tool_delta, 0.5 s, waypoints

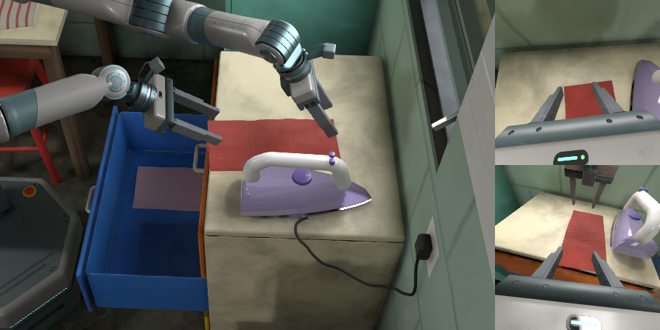R -63 1140 1040, 82 57 7, 9 0 -100, 73. L 196 1132 1059, 48 88 3, 7 0 -100, 74. Camera 2200, 1 78 63, 100 -1 0

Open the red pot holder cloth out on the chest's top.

R477499526500501499500 L478503537498497504500
